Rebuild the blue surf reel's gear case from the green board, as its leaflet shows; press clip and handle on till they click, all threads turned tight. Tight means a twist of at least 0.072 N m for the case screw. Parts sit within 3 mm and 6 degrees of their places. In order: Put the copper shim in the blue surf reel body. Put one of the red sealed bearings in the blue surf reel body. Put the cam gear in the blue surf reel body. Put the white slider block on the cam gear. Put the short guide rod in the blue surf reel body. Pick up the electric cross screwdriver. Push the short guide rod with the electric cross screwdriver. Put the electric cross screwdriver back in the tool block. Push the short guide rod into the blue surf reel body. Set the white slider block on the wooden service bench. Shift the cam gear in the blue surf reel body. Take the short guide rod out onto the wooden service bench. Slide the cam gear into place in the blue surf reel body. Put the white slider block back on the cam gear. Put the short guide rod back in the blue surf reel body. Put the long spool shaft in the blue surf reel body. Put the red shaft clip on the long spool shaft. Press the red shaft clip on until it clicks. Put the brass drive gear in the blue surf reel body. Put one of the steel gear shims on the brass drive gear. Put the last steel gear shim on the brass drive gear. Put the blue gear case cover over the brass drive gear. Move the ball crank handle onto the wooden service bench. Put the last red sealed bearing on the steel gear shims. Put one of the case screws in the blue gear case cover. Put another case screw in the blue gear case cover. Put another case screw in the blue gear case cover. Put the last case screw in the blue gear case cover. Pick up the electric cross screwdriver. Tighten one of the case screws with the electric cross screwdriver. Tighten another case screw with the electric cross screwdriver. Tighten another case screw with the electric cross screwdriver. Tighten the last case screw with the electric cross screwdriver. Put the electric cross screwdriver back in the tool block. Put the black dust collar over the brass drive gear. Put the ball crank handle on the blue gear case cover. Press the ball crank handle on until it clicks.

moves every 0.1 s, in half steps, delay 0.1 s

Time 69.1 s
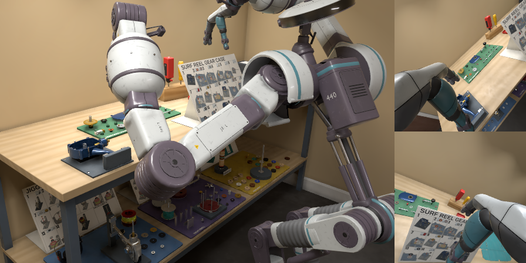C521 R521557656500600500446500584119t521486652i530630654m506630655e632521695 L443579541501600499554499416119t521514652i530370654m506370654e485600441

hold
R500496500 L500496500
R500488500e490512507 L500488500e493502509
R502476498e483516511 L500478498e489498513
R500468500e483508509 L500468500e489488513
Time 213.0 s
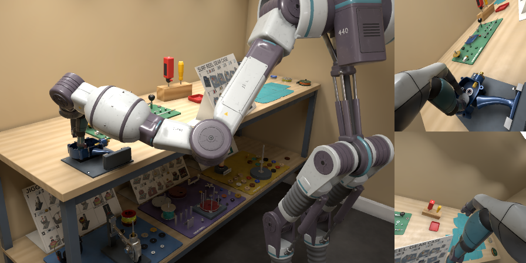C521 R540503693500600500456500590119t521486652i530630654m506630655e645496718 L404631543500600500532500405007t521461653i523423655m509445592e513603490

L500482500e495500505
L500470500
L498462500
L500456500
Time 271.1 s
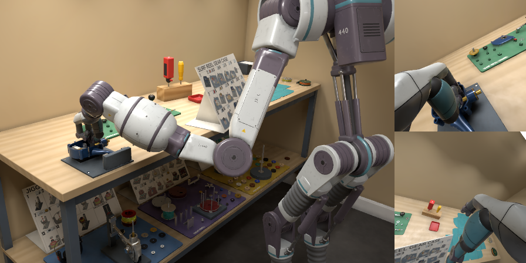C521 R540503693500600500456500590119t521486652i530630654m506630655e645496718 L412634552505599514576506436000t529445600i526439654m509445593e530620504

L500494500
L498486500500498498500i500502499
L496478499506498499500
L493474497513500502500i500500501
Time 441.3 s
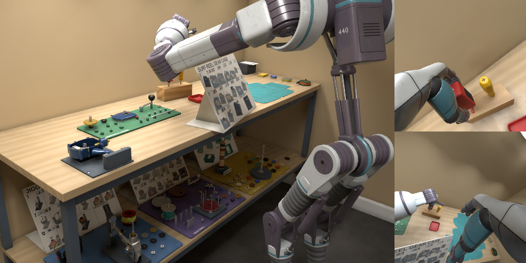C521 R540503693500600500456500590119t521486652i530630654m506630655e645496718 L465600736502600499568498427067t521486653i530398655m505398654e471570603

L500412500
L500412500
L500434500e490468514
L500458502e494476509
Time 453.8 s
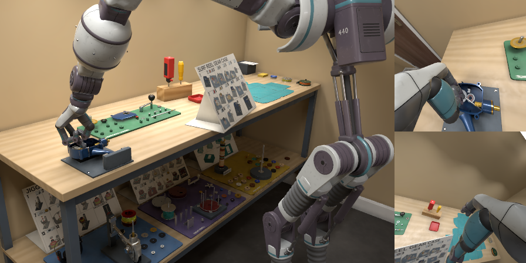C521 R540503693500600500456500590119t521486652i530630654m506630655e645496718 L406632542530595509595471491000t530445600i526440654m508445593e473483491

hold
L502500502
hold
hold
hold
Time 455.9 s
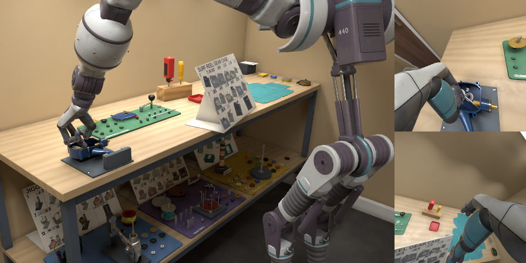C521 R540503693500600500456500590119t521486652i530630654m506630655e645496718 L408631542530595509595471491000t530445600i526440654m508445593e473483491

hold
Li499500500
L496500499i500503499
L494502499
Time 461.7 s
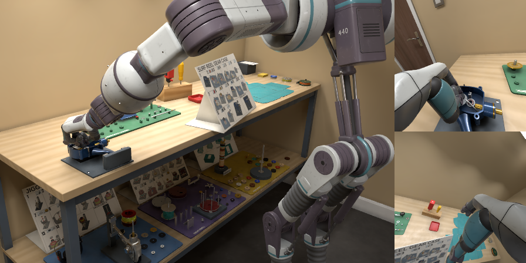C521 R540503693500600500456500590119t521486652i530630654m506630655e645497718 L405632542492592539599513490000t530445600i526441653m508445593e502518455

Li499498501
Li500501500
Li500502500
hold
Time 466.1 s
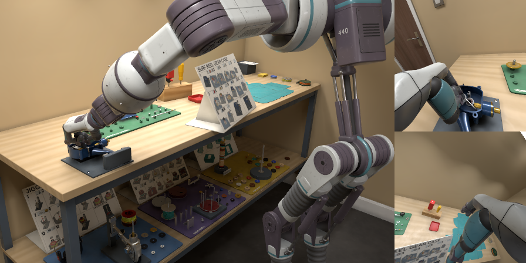C521 R540503693500600500456500590119t521486652i530630654m506630655e645497718 L406632542492592539599513490000t530446600i526441654m508445593e503518454

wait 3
Li500499500
L502502502i500499500
Li500501500
L500500500i500499500
Li499500500
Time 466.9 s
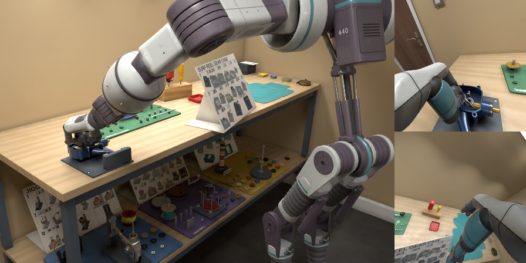C521 R540503693500600500456500590119t521486652i530630654m506630655e645497718 L406632543492592539599513490000t530446600i526440654m508445593e503518454

Li500501500
Li500502499
L502500502i500501500
Li500501500
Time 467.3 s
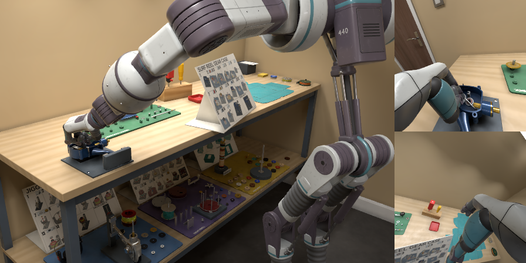C521 R540503693500600500456500590119t521486652i530630654m506630655e645497718 L406632543492592539599513490000t530445600i526441653m508445593e503518454

Li500502500
Li500501500
Li500501500
hold
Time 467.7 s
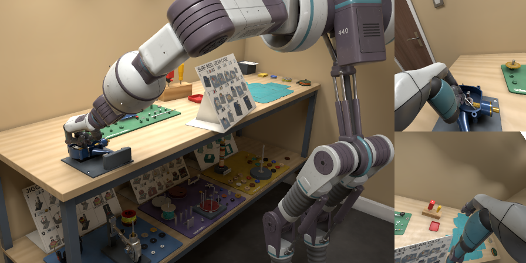C521 R540503693500600500456500590119t521486652i530630654m506630655e645497718 L407632543492592539599513490000t530445600i526441653m508445593e503518454

hold
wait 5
L502502500
Li500501500
hold
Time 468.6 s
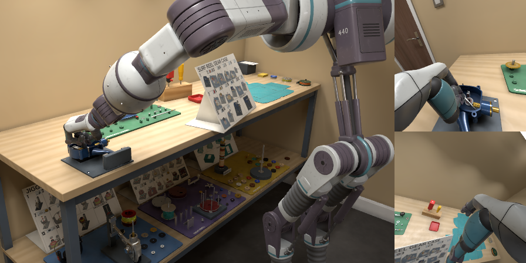C521 R540503693500600500456500590119t521486652i530630654m506630655e645497718 L407632543492592539599513490000t530445600i526440654m508445593e503518454

hold
hold
hold
L500500502
hold
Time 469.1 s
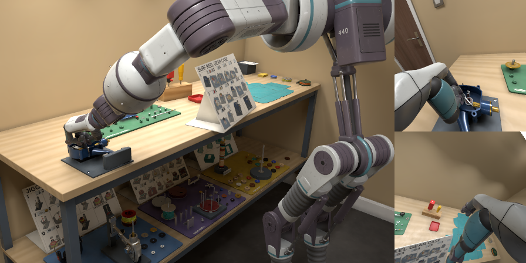C521 R540503693500600500456500590119t521486652i530630654m506630655e645497718 L407632543492592539599513490000t530445600i526440654m508445593e503518454

hold
hold
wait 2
L502502502
hold
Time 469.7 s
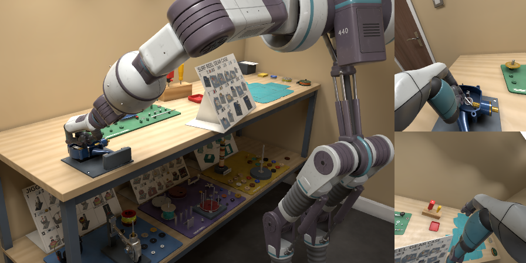C521 R540503693500600500456500590119t521486652i530630654m506630655e645497718 L407632543492592539599513490000t530445600i526440654m508445593e503518454

hold
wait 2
L500500500
L500500498i500502499
L498498498
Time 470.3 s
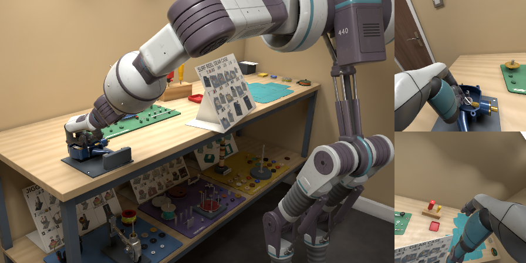C521 R540503693500600500456500590119t521486652i530630654m506630655e645497718 L407632543492592539599513490000t530445600i526440654m508445593e503518454

L497496496i500501500
L497494496i500499500
L497492496i500499500
L496484499i500500501
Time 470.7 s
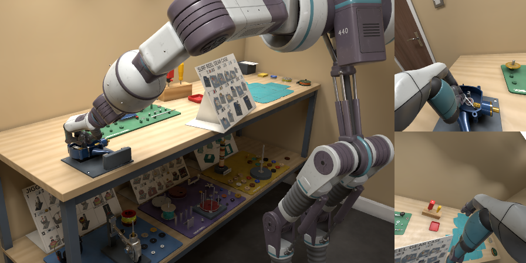C521 R540503693500600500456500590119t521486652i530630654m506630655e645497718 L407631542492592539599513490000t530445600i526441653m508445593e503517454

L496480501498502500500i500501500
L496484503494512501500i500501500
L495488505490522502500i500501500
L494490503486526503500
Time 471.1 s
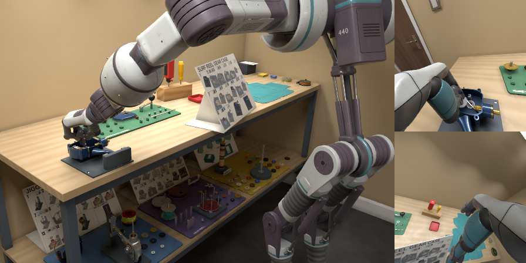C521 R540503693500600500456500590119t521486652i530630654m506630655e645496718 L406628542493593536598513484000t530445600i526440654m508445593e502513455

L496492503486526503500
L496492503486526503500
L496490503486528503500
L499490504486528503500
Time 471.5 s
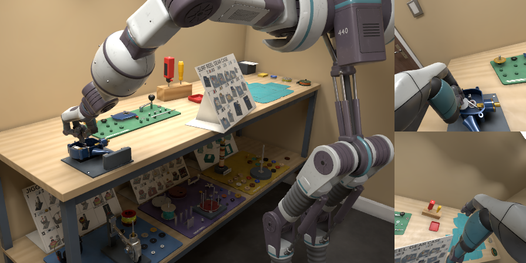C521 R540503693500600500456500590119t521486652i530630654m506630655e645497718 L405626543498596527592513464000t530445600i526440654m508445593e496503461

L499492504486526503500
L496492503486526503500
L497492505488528502500
L499492504488528500500
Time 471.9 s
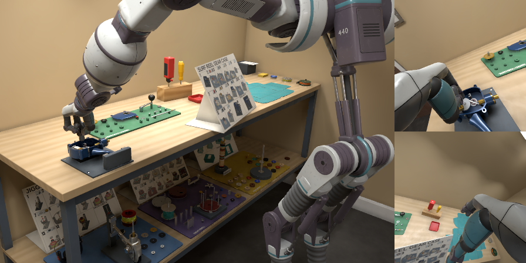C521 R540503693500600500456500590119t521486652i530630654m506630655e645496718 L405624543500598517583510444000t530445600i526440654m508445593e490494467

L498490502486526503500
L498490502486526503500
L499492504486526503500
L499492504486526503500
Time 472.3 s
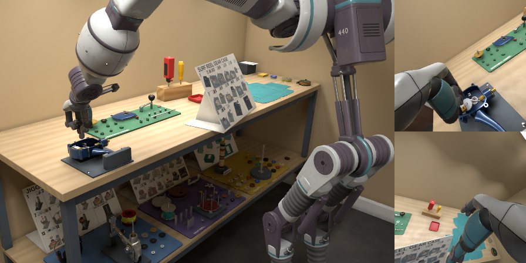C521 R540503693500600500456500590119t521486652i530630654m506630655e645496718 L405622543501600508570505428000t530445600i526440654m508445593e485488474

L499494504488524502500
L500496502492516500500
hold
hold
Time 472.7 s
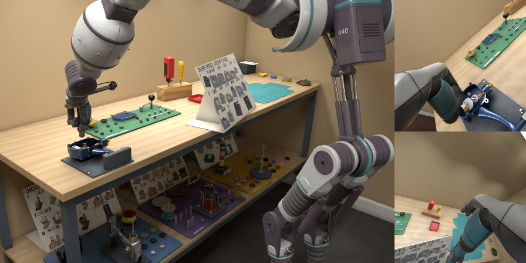C521 R540503693500600500456500590119t521486652i530630654m506630655e645496718 L405621543500600500558500419000t530445600i526440654m508445593e482483480

hold
hold
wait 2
Lt500499507i499490503
Lt497510535i497471505
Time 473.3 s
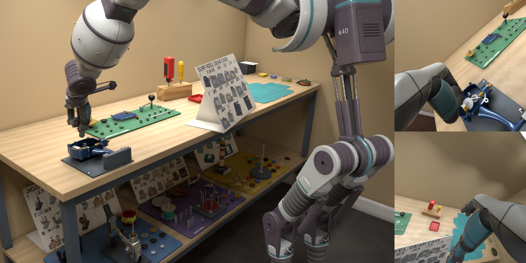C521 R540503693500600500456500590119t521486652i530630654m506630655e645497718 L405621543500600500559500419000t530445600i526440654m508445593e481483480

Lt494539553i496447503
Lt492562544i497447499
Lt495558520
Lt498531502
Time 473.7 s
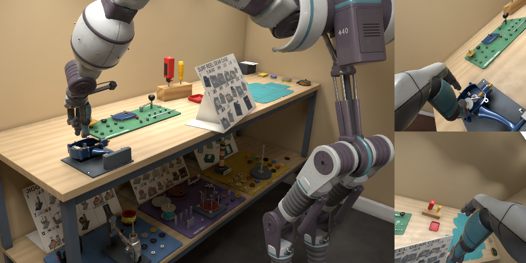C521 R540503693500600500456500590119t521486652i530630654m506630655e645497718 L405621543500600500559500419037t524477651i522394658m508445593e481483480

Lt500513497i500487496
Lt499506498
hold
Lt499495501i499501500
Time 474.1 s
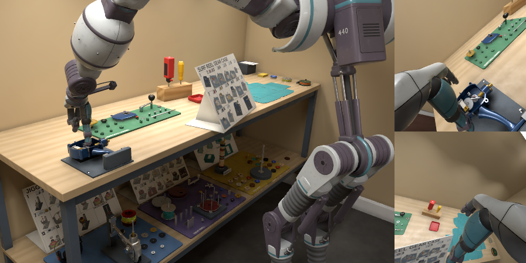C521 R540503693500600500456500590119t521486652i530630654m506630655e645497718 L405621543500600500559500419080t522511652i522377655m508445593e481483480

Lt500489501i500505500
Lt500486501i500508500
Lt500488500i500507499
Lt500489500
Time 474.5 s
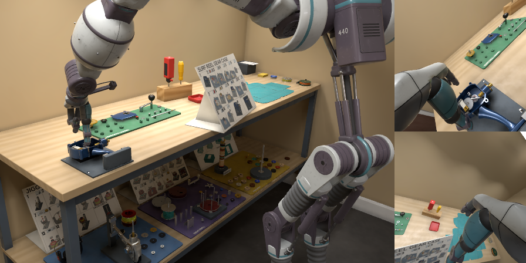C521 R540503693500600500456500590119t521486652i530630654m506630655e645497718 L405621543500600500559500419068t522502653i522383656m508445593e481483480

Lt500489500i500505499
Lt500489500i500507499
Lt500488500i500509500
Lt500489500i500510500
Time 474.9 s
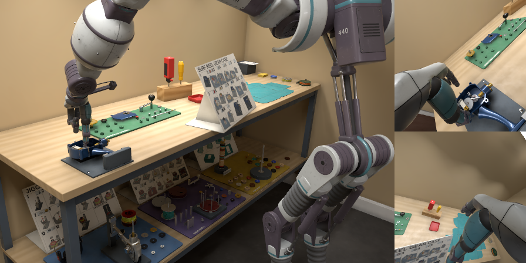C521 R540503693500600500456500590119t521486652i530630654m506630655e645497718 L405621543500600500559500419051t522489653i522391655m508445593e481483480

Lt500490500i500511500
Lt500491500i500511500
Lt500492500i501511500
Lt500492500i501511500
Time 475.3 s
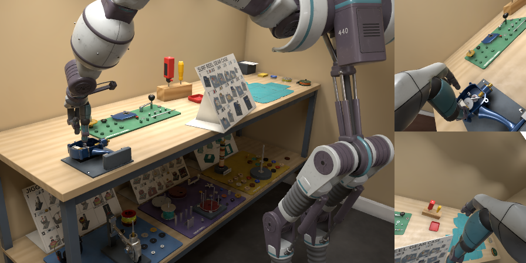C521 R540503693500600500456500590119t521486652i530630654m506630655e645497718 L405621543500600500559500419032t521477653i522404655m508445593e481483480

Lt500491500i501511500
Lt500491500i501512500
Lt500490500i501512500
Lt500490500i501507500
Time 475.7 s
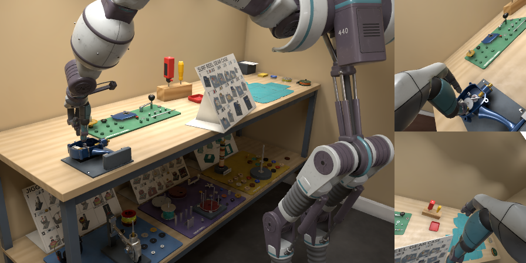C521 R540503693500600500456500590119t521486652i530630654m506630655e645497718 L405621543500600500559500419015t521467653i523418655m508445593e481483480

Lt500497500i500504500
Lt500497500i500503500
Lt500498499i500504499
Lt501490497i502511497m500500497
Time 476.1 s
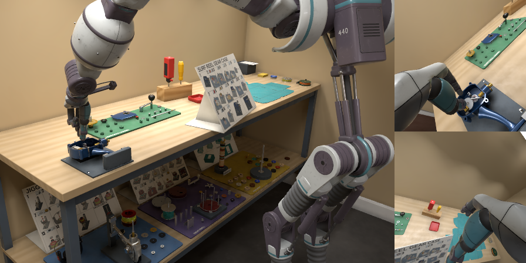C521 R540503693500600500456500590119t521486652i530630654m506630655e645497718 L405621543500600500559500419004t521459653i524425655m508445593e481483480

Lt500498500i500501500m500500501
Lt500496499i500504499m500500499
Lt500492498i501507498m500500497
Lt500502501i500498501m500500501
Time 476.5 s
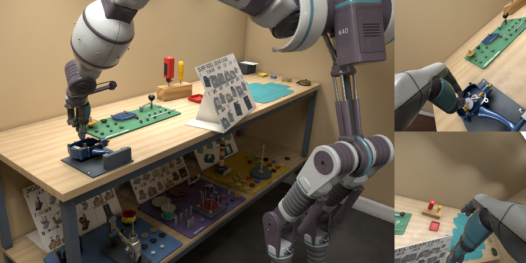C521 R540503693500600500456500590119t521486652i530630654m506630655e645497718 L405621543500600500559500419000t522454652i525431654m508445592e481483480

Li499494502
Lm500500503
hold
hold
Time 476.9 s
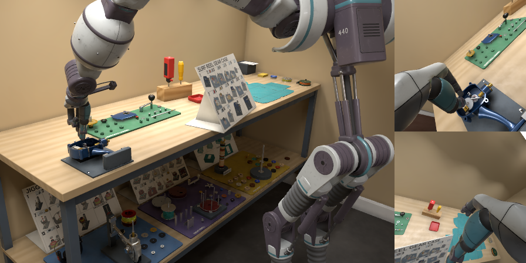C521 R540503693500600500456500590119t521486652i530630654m506630655e645497718 L405621543500600500559500419000t522456653i524428655m508446593e481483480

L507502507500512500500
L514506511500524500500
L517510513500526500500
L517510513500526500500
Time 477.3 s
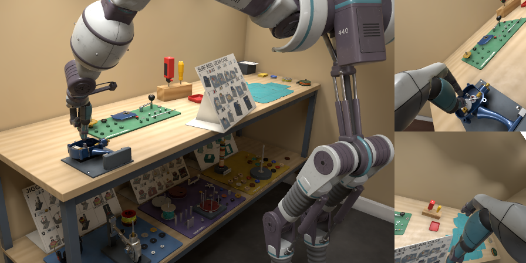C521 R540503693500600500456500590119t521486652i530630654m506630655e645497718 L406622545500600500551500414000t522456653i524427655m508446593e481484480

L517510513500526500500
L515508513500522500500
L510506508500514500500
L503502504500506500500
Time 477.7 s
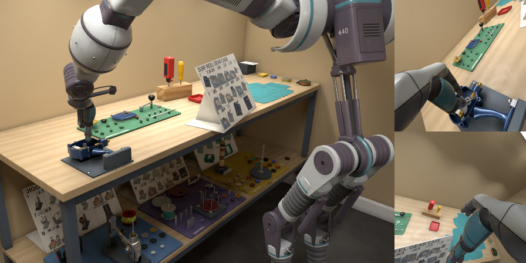C521 R540503693500600500456500590119t521486652i530630654m506630655e645497718 L410624547500600500534500406000t522456653i524427655m508446593e480487480

hold
hold
hold
L502514502500492500500
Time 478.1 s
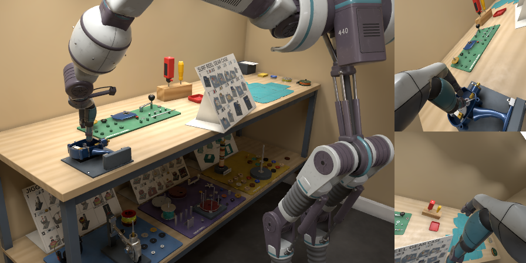C521 R540503693500600500456500590119t521486652i530630654m506630655e645497718 L410624548500600500532500405000t522456653i524427655m508446593e480488480

L502526502500484498500
L502528502
L500522500500496500500
L500516500
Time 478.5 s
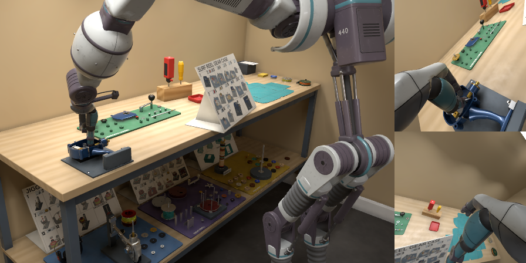C521 R540503693500600500456500590119t521486652i530630654m506630655e645497718 L411629548501600500539499408000t522456653i524427655m508446593e479489480

L500510500
hold
L500502500
hold
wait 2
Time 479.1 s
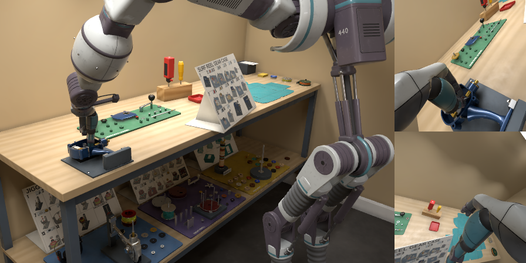C521 R540503693500600500456500590119t521486652i530630654m506630655e645497718 L411631548500600500539500408000t522456653i524427655m508446593e478492480

hold
L500502498500498502500
hold
L498502500
L498502500
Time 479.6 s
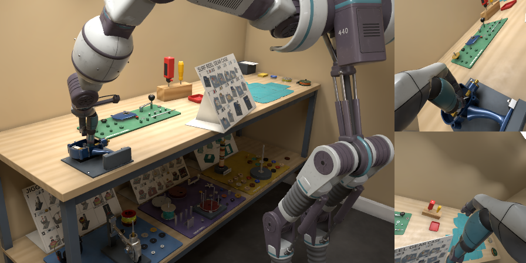C521 R540503693500600500456500590119t521486652i530630654m506630655e645497718 L410631548500600500540500408000t522456653i524427655m508446593e479492480

L500502500
L500502500
hold
L500502500
hold
L500502500
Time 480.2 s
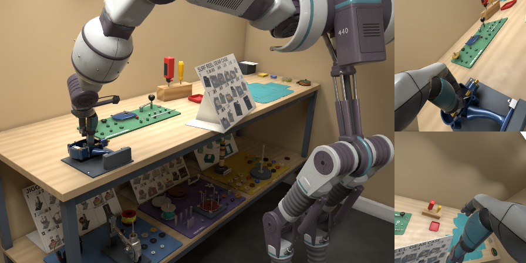C521 R540503693500600500456500590119t521486652i530630654m506630655e645497718 L410632548500600500540500408000t522456653i524427655m508446593e478492480

hold
L500502500
hold
L500502500
hold
L500502498
hold
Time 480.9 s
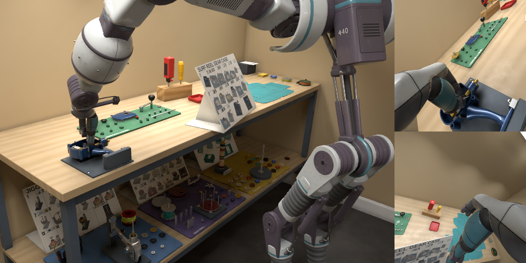C521 R540503693500600500456500590119t521486652i530630654m506630655e645497718 L410632548500600500540500408000t522456653i524427655m508446593e478493480

L500502500
hold
L500502500
L500502500
hold
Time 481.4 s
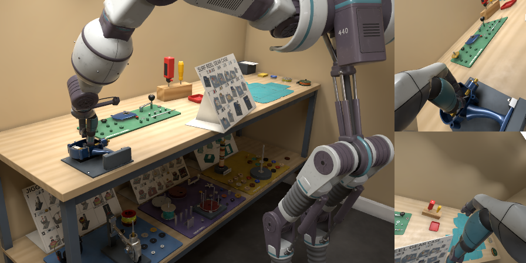C521 R540503693500600500456500590119t521486652i530630654m506630655e645497718 L410633548500600500540500408000t522456653i524427655m508446593e478493480

L500502500
Le503506493
hold
hold
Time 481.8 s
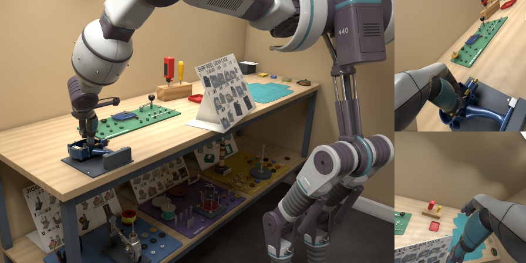C521 R540503693500600500456500590119t521486652i530630654m506630655e645496718 L410633548499600500540500408000t522456653i524427655m508446593e478494479

hold
hold
hold
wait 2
Le497496507
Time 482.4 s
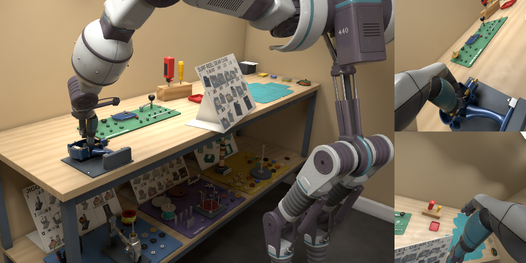C521 R540503693500600500456500590119t521486652i530630654m506630655e645496718 L410633548499600500540500408000t522456653i524427655m508446593e478494479

L502500500500500498500t499498500i500502500
Lt500495500i500501500
Lt500494500
L500500500t500495500
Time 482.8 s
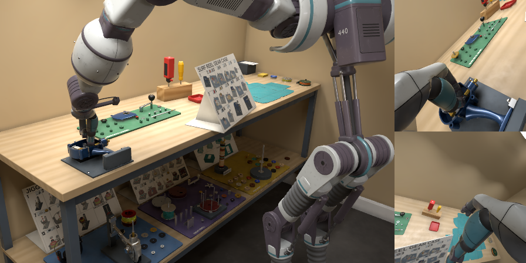C521 R540503693500600500456500590119t521486652i530630654m506630655e645497718 L411633548500600500540500408000t521452653i524428655m508446593e478493480

Lt500499500i500502500
Lt500497499i501506499m500500498
Lt500495498i501508498m500501496
hold
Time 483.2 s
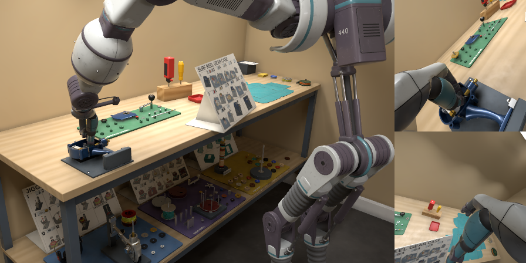C521 R540503693500600500456500590119t521486652i530630654m506630655e645497718 L411633548500600500540500408000t522450653i524430655m508445592e478493480

Li501506498m500500496
Lm500500496
Lt501497499m500500496
Lm500500496
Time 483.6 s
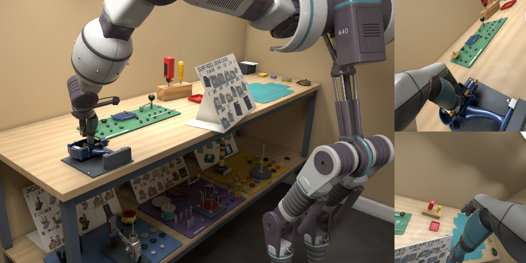C521 R540503693500600500456500590119t521486652i530630654m506630655e645497718 L411633548500600500540500408000t521448652i525432655m508446587e478493480

Lm500500496
hold
L500500498500502502500m500499497
L500500498499504504500
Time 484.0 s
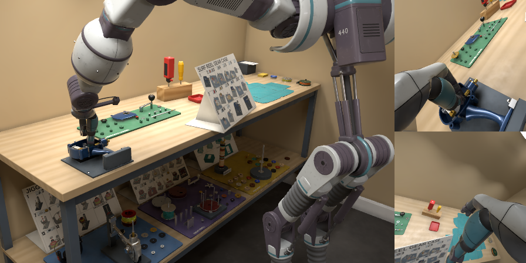C521 R540503693500600500456500590119t521486652i530630654m506630655e645497718 L411633548500600500540500408000t522448652i525432655m508446582e478493480

L502498498499506504500
L502498498499506506500
L502498500499506506500
L500498500499504504500
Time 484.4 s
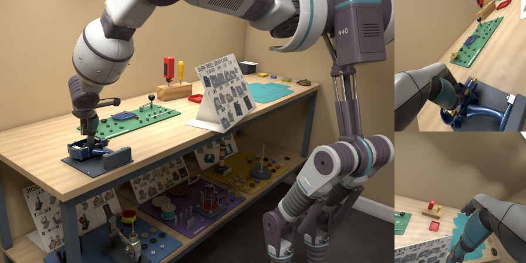C521 R540503693500600500456500590119t521486652i530630654m506630655e645497718 L411632548495600499535501406000t522448652i525433654m508445581e479493479

L500500500498502502500
hold
hold
hold
